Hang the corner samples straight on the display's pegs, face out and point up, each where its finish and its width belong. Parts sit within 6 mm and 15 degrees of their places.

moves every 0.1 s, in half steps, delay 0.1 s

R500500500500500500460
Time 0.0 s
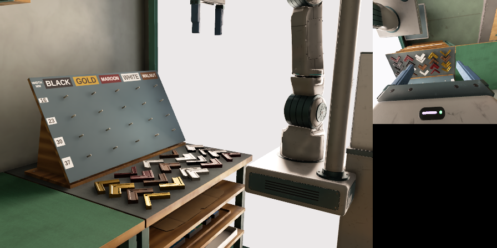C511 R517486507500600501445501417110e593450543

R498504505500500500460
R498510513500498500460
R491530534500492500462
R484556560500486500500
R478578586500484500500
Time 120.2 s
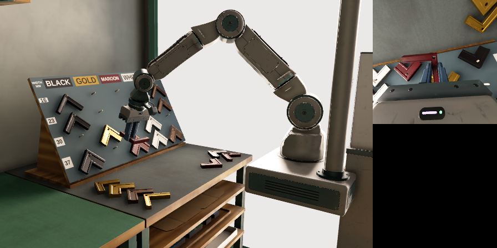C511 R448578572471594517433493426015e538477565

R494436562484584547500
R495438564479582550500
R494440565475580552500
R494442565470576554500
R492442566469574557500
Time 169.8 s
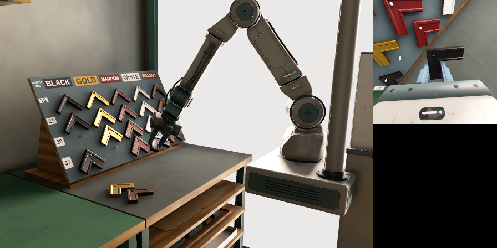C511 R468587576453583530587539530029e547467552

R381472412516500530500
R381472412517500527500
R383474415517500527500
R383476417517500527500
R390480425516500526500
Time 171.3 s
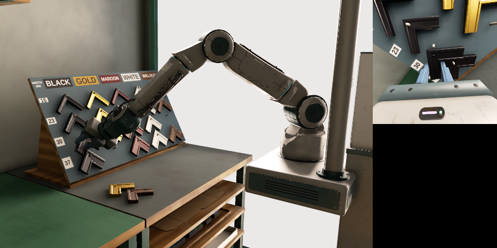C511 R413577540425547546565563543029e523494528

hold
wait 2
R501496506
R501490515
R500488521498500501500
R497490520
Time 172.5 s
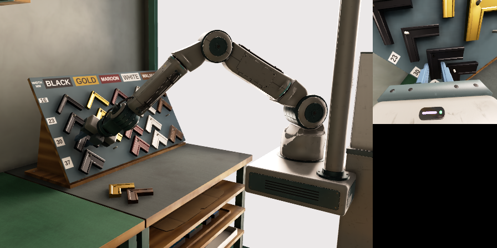C511 R410576546425547546565563542029e523494531

R487508509
R490506507
R496502505
R496500502
hold
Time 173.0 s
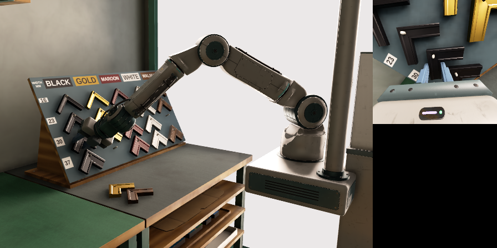C511 R408578547425547546565563542029e521497532

hold
hold
R501500502500500500511
hold
hold
hold
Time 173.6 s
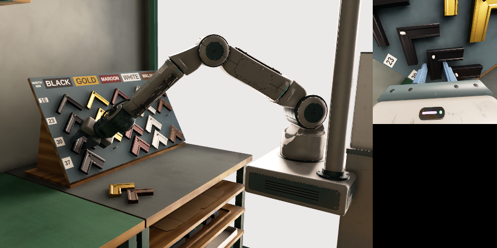C511 R407578548425547546565563542040e521497532

R505498497
R511494494
R518488488
R527482483499500498500
R538486478503494489500
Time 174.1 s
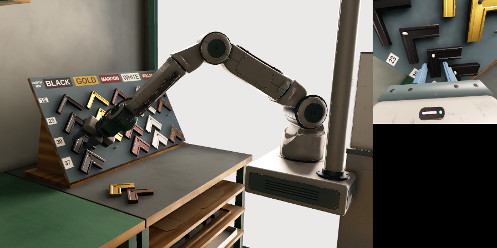C511 R410577546425547546565563542040e522495532

R549492472509488475500
R555508471514478458500
R557522470518468445500
R558534474518458436500e507482560
R557538472516450433500e497494581
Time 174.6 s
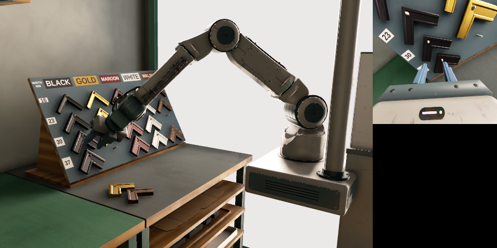C511 R423578539435565539571535561040e528486533

R558540474514444432500e491504582
R563540469511436431500e487514577
R566542467505430432500
R566544467498424436500
R566546467492422438500
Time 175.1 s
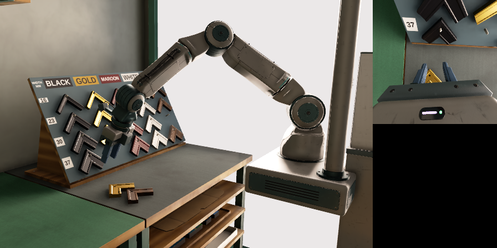C511 R439588531467592520535492593040e526488552

R563546469488426448500
R557544474485436456500
R539536484487456471500
R520528491492476484500
R507518496496490493500
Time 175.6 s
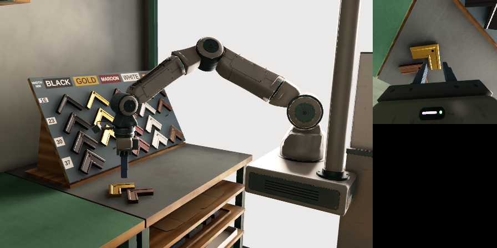C511 R453598524499600501480499598040e520500566

R504510498
R500504500
hold
hold
R501506502500500500506
R501514502
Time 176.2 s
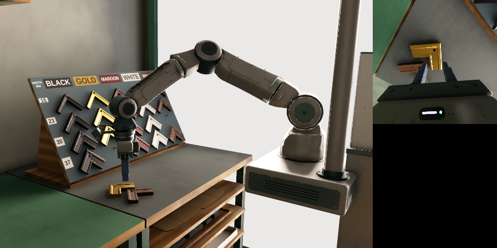C511 R453600524501600500477500597040e519503567

R501524502499500503500
R500528500
R502532499
R500530500
R500522500
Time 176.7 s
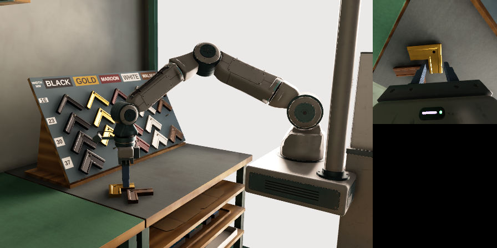C511 R453606524500600500477500597046e518505567

R500512500
hold
hold
hold
R500498500500500500460
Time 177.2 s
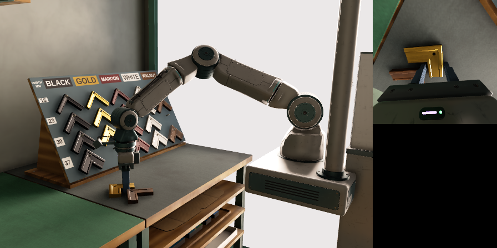C511 R453610524500600500477500597046e517507567

R500498500500500500460
R500500500500500500460
R500500500500500500490
R500498500500500500490
R500490500500500500490
R500482500
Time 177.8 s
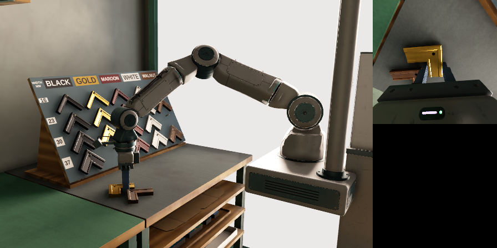C511 R453609524500600500477500597036e517507567

R501470502
R500460509502500504500
R499456532510500515500
R498460560519500528500
R496470595529500546500
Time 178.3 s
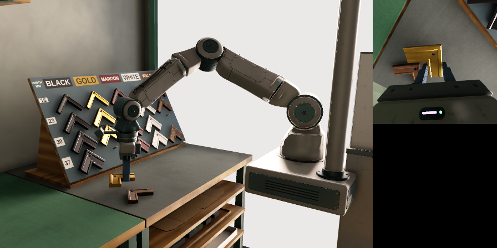C511 R453601528493600505477494597036e520501568

R495480618538500559500e559408466
R496486613537500557500e549426447
R496488595531500549500e530450437
R496490586527500542500e515474456
R498490590527500542500e502496490
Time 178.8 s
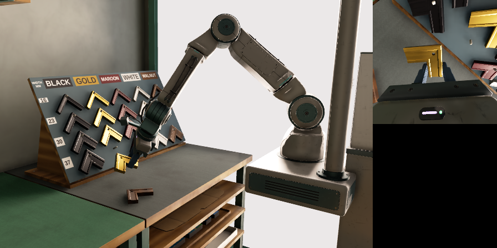C511 R452596555450581531488459590036e532481559

R496492599530500548500e486520525
R491490598531500549500e477534542
R488494572522500538500
R489498544513500525500
R491502521
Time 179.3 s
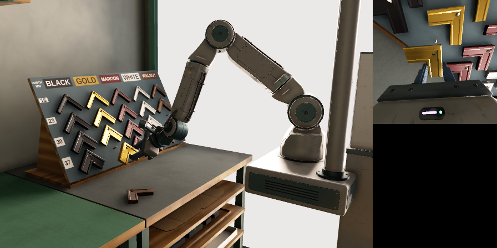C511 R450594576426550545507439579036e529485563

R490504512
R492502506
R496502502
R498502501
hold
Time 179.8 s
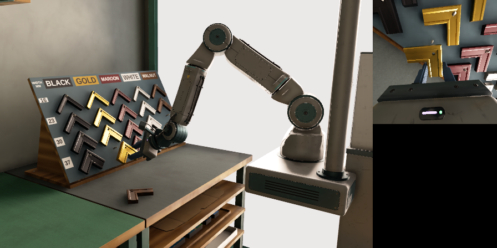C511 R448595579425547546509438578036e528488565

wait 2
R496496497
R490492494
R485488490500498500500
R484488491
R483490493
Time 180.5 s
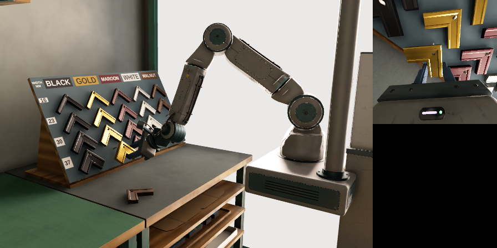C511 R446594577425547546509438578036e528488564

R485494497499500498500
R485500501
R487504505
R484508508
R485510510
